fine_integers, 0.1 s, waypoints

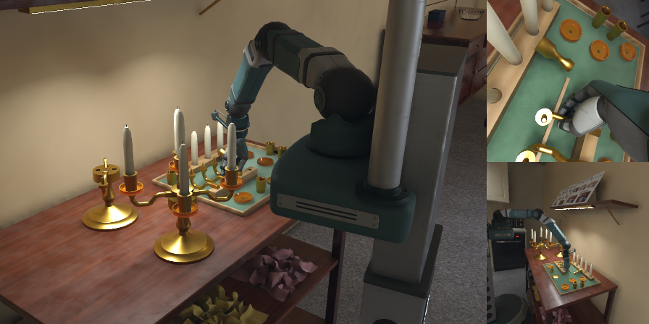R 525 -402 787, 32 51 -80, -39 -70 -60, 5, tips 15 36 124, 24 56 126, 6 55 125. Base. Camera -178 981 1503, 38 -83 -40, -90 -43 2
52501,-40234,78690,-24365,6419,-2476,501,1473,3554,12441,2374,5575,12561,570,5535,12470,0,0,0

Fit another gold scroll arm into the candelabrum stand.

52500,-40232,79544,-24372,6427,-2496,0,1685,5209,11838,2176,4674,12261,540,4973,12192,9,0,7
